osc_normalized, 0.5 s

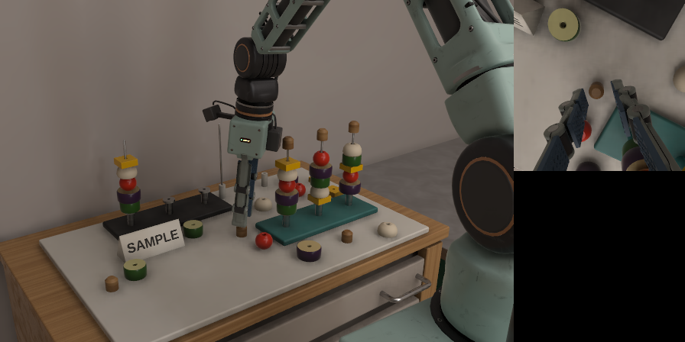R 563 -8 62, 8 7 -99, 71 -70 0, 33. Base. Camera -242 476 517, 78 -50 -37, -54 -84 0

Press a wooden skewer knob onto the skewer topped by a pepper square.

[-0.010, 0.008, -0.032, 0.000, 0.000, 0.000, 0.52, 0.000, 0.000, 0.000]
